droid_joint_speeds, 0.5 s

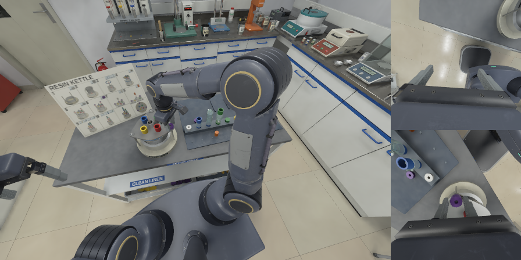R joints -43 30 -20 96 -10 64 164, 430 -56 164, 1 0 -100, -72 69 -1, 36. L joints -22 -19 -20 105 -26 93 2, 271 340 286, 0 0 -100, 0 -100 0, 110. Torso joints 485. Base. Head -22 55. Camera 38 -26 658, 53 -22 -82, -37 -93 0

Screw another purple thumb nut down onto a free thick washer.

[-0.03, -0.11, 0.00, -0.09, -0.01, 0.19, -0.05, 0.62, 0.00, 0.00, 0.00, 0.00, 0.00, 0.00, 0.00, 0.00, 0.000, 0.000, 0.000, 0.000, 0.00, 0.00]
